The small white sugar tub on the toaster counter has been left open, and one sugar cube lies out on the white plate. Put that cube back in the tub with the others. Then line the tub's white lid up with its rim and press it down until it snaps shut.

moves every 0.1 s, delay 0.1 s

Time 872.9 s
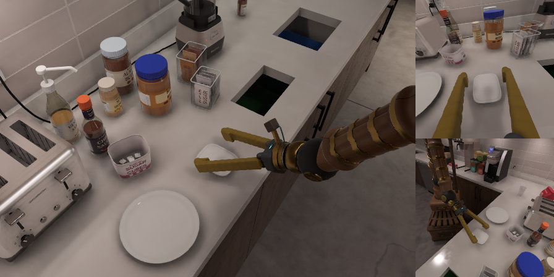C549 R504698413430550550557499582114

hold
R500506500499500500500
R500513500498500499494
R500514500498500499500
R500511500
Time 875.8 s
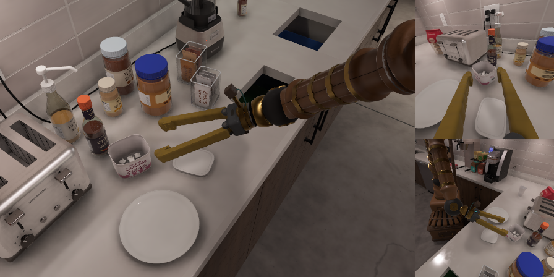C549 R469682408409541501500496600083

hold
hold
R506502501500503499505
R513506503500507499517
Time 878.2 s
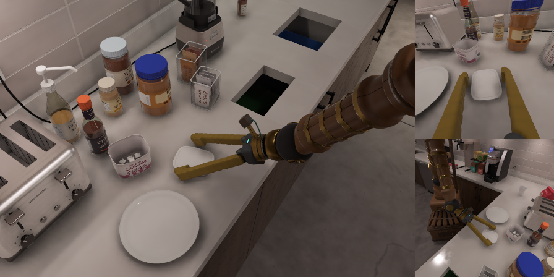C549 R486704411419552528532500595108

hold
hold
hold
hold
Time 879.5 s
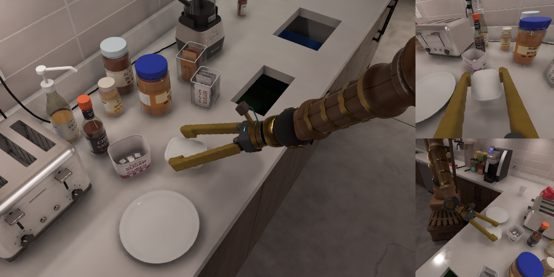C549 R480691410414547520520496598094

R469476495502482503500
R468486494501482502500
R467494493501482500500
R468497494501482499500
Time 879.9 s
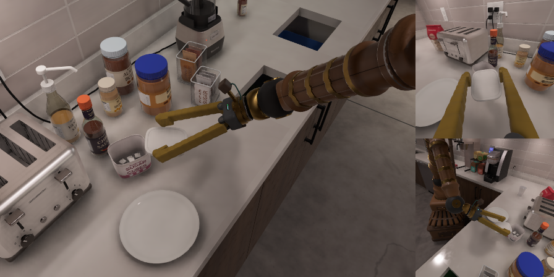C549 R467680407411545498495493600094

R469499495501483498500
R470499495502483497500
R470500494503484496500
R472502495503485496500
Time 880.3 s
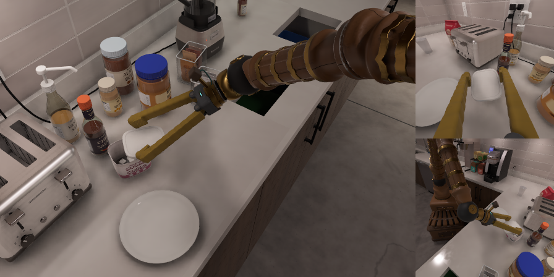C549 R453679405417549476468492594094

R479504496502488496500
R486507497501491496500
R493508499500495498500
R497506499
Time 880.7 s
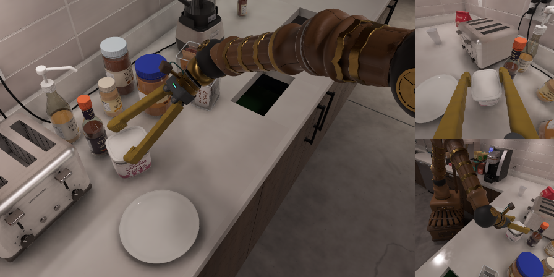C549 R443682403427557462449492585094

R499503500500500500500
hold
hold
hold
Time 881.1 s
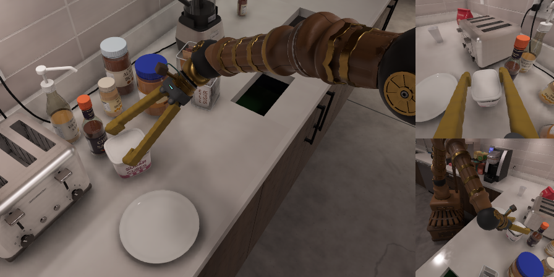C549 R443683403427557461448492585094

R500504500
R501508500
R500507500
R500503500
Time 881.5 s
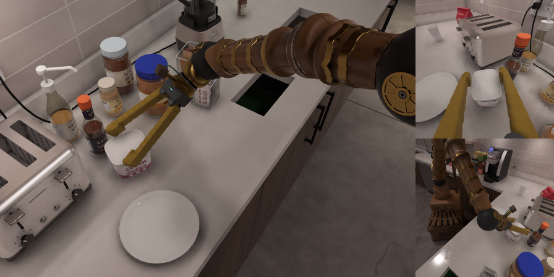C549 R443685403427557461448492585094

R501501502
R502501504
R501501504497499500500
R500500502495499500500
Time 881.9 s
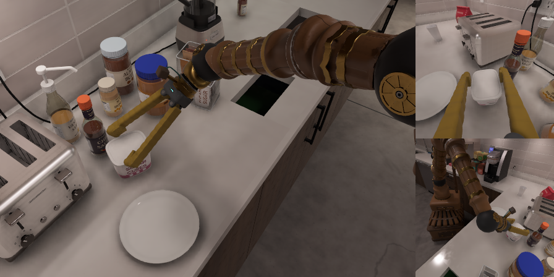C549 R443687404427557461448492585094

R500501501494500501500
R501503501494500502500
R500504500
R500505500
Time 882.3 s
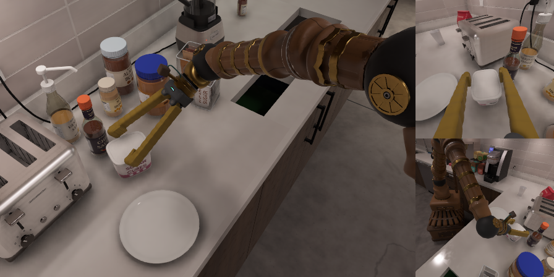C549 R443687404427553456448499585094

R500506500
R500508500
hold
hold
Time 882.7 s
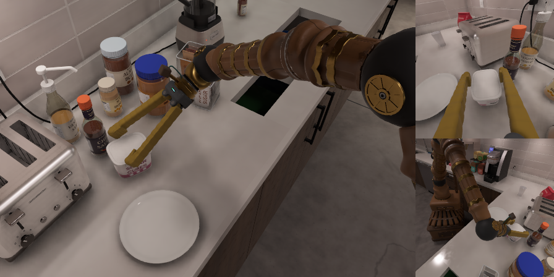C549 R443688404427552455448499585094

R500504500
R500501500500500500516
hold
hold
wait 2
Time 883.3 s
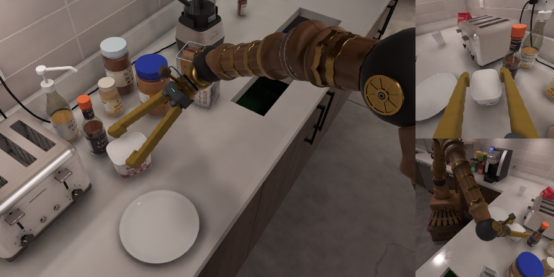C549 R443688404427552455448500585106

hold
R500498500
R502490501501501500500
R504481502502501501500
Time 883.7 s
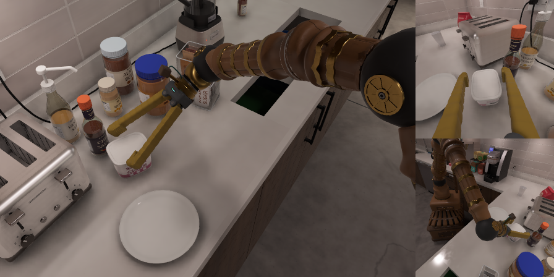C549 R443688405427552456448499585110

R507471504503501502500
R510465506504501502500
R513463508504502502500
R514466508503502502500
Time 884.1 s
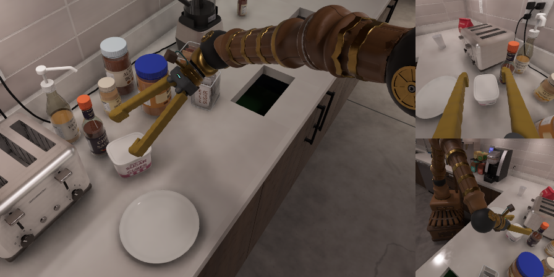C549 R447674407425552460449494586110

R511475507502501501500
R508483505
R504492502
hold
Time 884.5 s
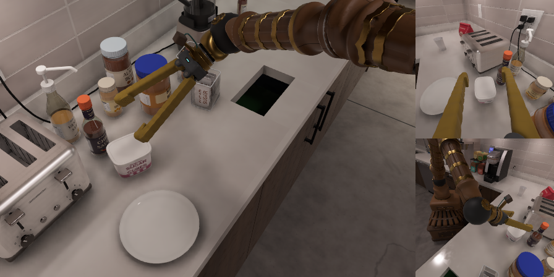C549 R451665410424552462451491587110

R499499500
R500499500501501501500
hold
R500499500500500500500
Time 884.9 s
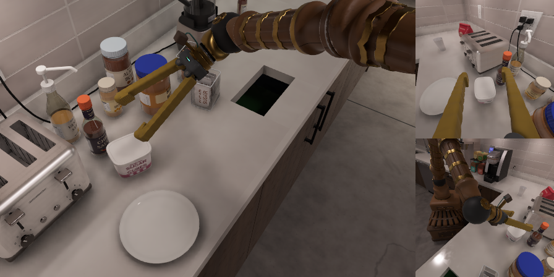C549 R451664410423552463452490587110

R500500500
hold
hold
hold
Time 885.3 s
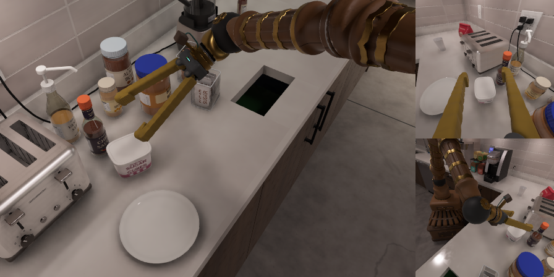C549 R451664410423552463451490587110

hold
hold
hold
hold
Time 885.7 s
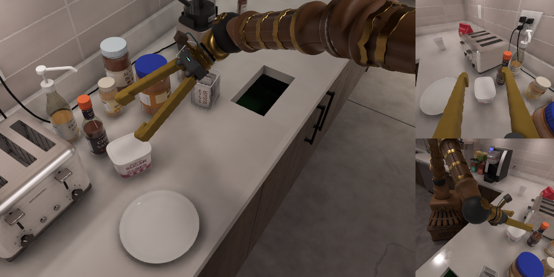C549 R451664410423552463451490587110

hold
hold
hold
hold
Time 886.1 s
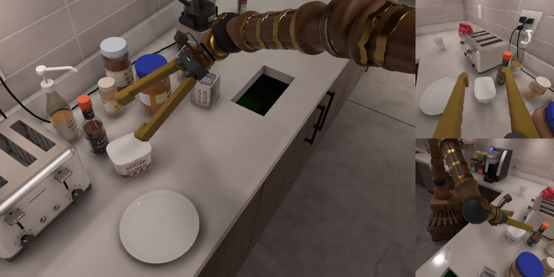C549 R451664410423552463451490587110

done
